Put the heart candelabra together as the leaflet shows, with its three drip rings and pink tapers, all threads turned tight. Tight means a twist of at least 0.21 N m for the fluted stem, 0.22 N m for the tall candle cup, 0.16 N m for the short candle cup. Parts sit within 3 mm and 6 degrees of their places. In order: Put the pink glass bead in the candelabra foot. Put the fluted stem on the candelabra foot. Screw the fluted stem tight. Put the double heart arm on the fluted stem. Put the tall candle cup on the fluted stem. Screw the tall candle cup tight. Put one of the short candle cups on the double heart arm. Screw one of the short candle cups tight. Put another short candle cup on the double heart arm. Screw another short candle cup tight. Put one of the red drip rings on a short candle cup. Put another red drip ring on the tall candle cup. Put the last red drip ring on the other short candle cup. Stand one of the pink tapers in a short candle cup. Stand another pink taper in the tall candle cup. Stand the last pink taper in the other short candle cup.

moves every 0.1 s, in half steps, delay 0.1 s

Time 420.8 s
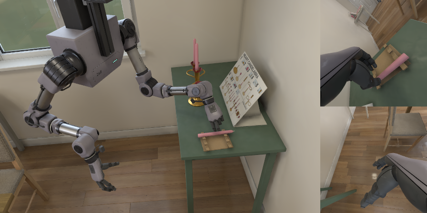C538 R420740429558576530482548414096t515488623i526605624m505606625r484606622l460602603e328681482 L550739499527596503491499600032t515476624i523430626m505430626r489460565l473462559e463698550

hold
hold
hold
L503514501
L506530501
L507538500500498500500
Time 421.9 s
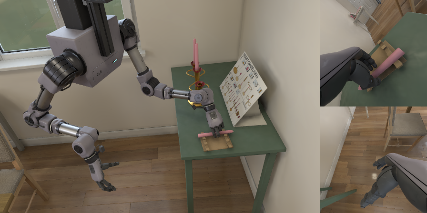C538 R420740429558576530482548414096t515488623i526605624m505606625r484606622l460602603e328681482 L551750499525597502491500600032t515476624i523430626m505430626r489460565l473462559e465697550

hold
hold
Lt500498500i500504500m500502500
Lt500495500i499507500m500505500
Li499507500m500505500
Lt500496500i499507500m500506500
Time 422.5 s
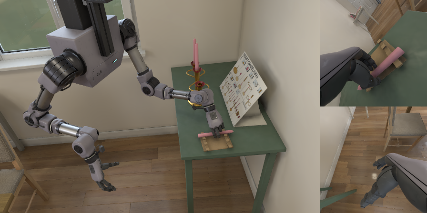C538 R420740429558576530482548414096t515488623i526605624m505606625r484606622l460602603e328681482 L551751499526597502491500600027t515474624i522433626m505432626r489460565l473462559e465697550

Lt500496500i499507499m500506500
Lt500496500i499507499m500506500
Lt500501500i500502500m500506500
Lt500499499i500502499m500501499
Lt500490497i500505498m500503498
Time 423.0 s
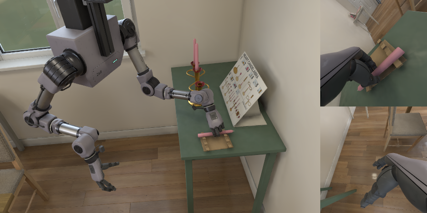C538 R420740429558576530482548414096t515488623i526605624m505606625r484606622l460602603e328681482 L551751499526597502491500600016t515471625i522440626m505440626r489460565l473462559e465697550

Lt501482495i499508497m500505497r500500497l500500497
L500498500t502478493i499511496m500509496
L500482500r500500497
L502464503r500500497l500500498
L508448512501496494500l500500498
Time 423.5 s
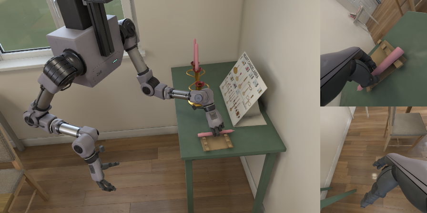C538 R420740429558576530482548414096t515488623i526605624m505606625r484606622l460602603e328681482 L551749499526597502491500600013t515469624i521441625m505441625r489460563l473462556e465697550

L515438523503492486500r500500497l500500498
L521438536503488479500
L525438548504484473500r500499497l500499498
L527436556506482470500
L525434560506482470500
